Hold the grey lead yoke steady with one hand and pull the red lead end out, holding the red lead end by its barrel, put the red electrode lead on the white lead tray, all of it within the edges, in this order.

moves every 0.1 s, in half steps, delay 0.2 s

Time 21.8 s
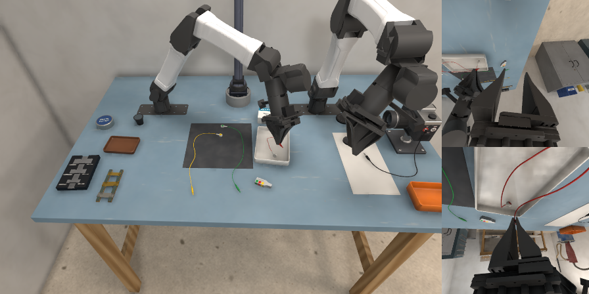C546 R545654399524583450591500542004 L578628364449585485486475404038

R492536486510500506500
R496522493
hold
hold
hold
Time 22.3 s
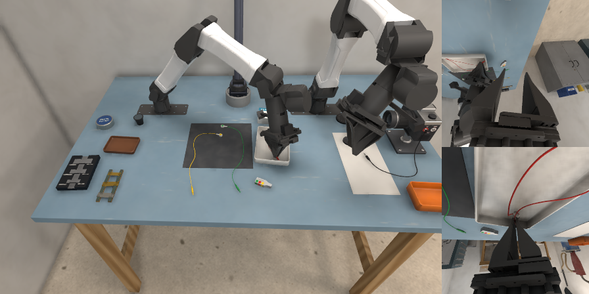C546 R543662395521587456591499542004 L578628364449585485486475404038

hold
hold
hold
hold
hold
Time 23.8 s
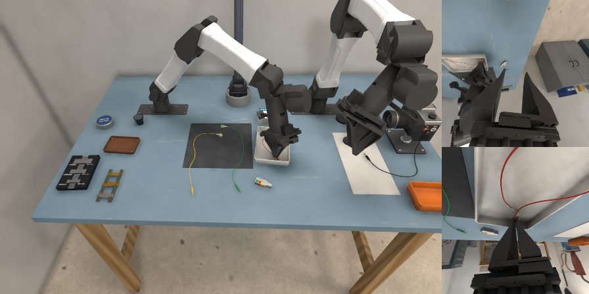C546 R543662395521587456591499542004 L578628364449585485486475404038

hold
hold
hold
hold
hold
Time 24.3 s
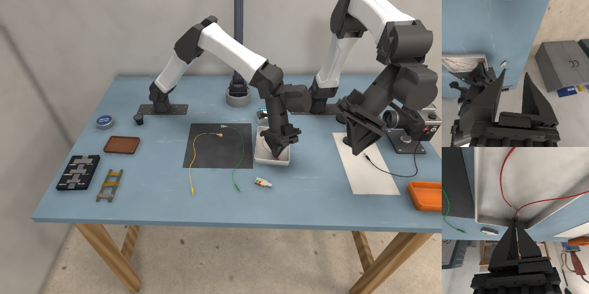C546 R543662395521587456591499542004 L578628364449585485486475404038

hold
hold
hold
hold
hold
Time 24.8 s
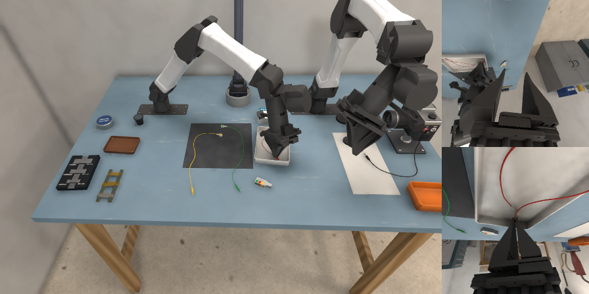C546 R543662395521587456591499542004 L578628364449585485486475404038

R483502503500498500500
R472496507499498498511
R473494508
hold
hold
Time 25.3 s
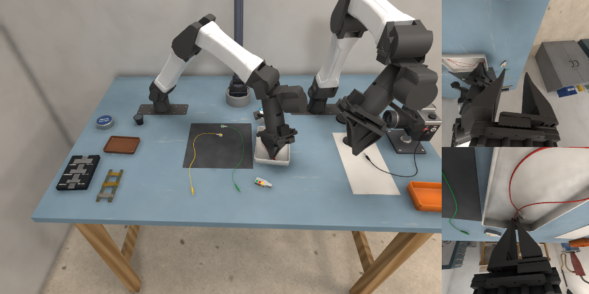C546 R540663396521587456591500542015 L578628364449585485486475404038

R501482497
R499466498
R497448502497500495500
R494426506
R487414510
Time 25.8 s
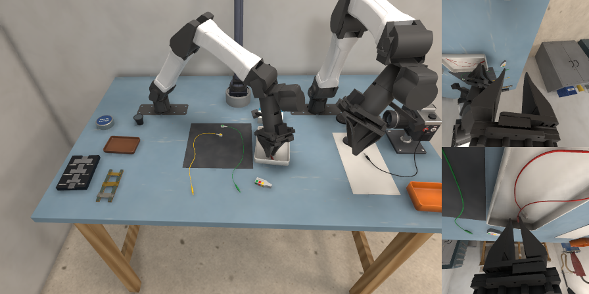C546 R539661396521587456591500542015 L578628364449585485486475404038

R468418525498500497500
R442432544499502498500
R424444556
R414452564499502503500
R413458565
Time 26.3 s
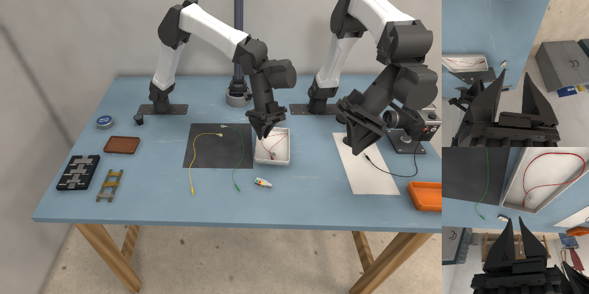C546 R530645402521587455591499542015 L578628364449585485486475404038

R411460566
R408460565
R410462564
R425470554
R445478540
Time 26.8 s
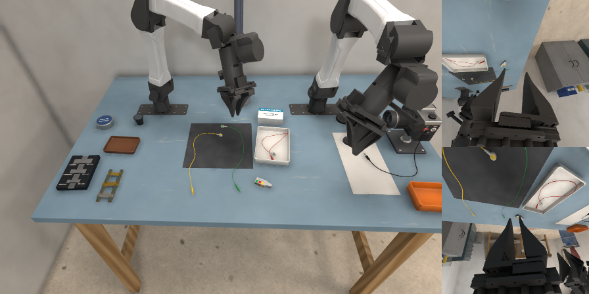C546 R512636416521587455591500542015 L578628364449585485486475404038

R467490523
hold
hold
hold
hold
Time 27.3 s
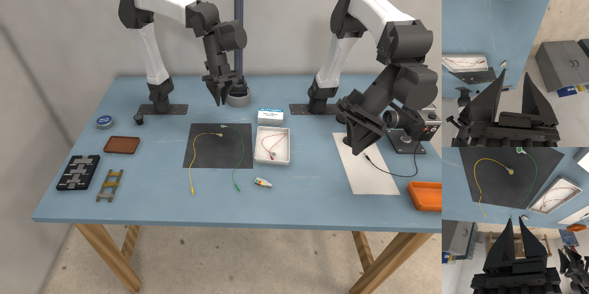C546 R501631424521587455591500542015 L578628364449585485486475404038

hold
hold
hold
hold
hold
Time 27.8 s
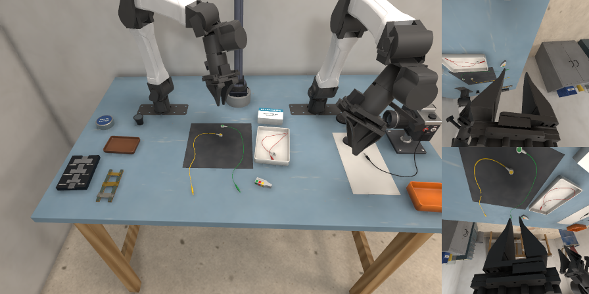C546 R501631424521587455591500542015 L578628364449585485486475404038

hold
hold
hold
hold
hold
